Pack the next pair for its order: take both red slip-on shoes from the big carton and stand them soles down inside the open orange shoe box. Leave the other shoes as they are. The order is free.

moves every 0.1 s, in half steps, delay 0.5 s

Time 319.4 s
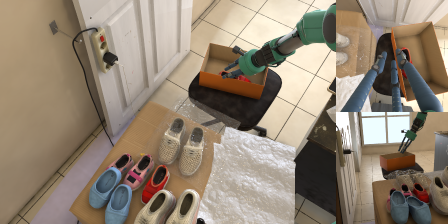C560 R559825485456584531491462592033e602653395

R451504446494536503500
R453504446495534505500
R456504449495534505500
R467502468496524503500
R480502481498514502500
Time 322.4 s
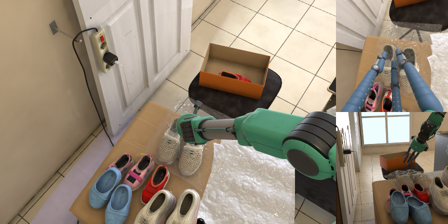C560 R509827422498583555596486525033e571671322

R446514433505536507500
R444520429505536507500
R439526424505534505500
R440528422503530506500
R441532424503528506500
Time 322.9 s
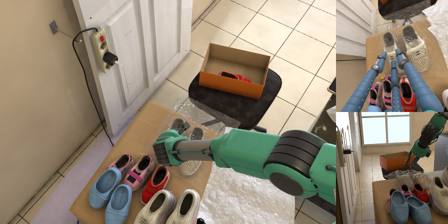C560 R498828407510581558599492494033e562675315

R451532434503522506500
R459528445501516504500
R470520463499510504500
R479516477498506502500
R491508487
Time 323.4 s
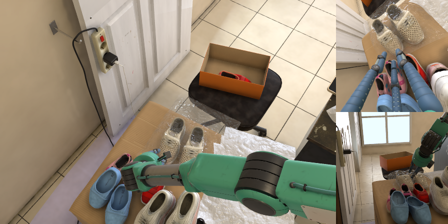C560 R481834384525578557591500459033e543687306

R495502497e454454515
R500502502
R498504502500500500500
hold
hold
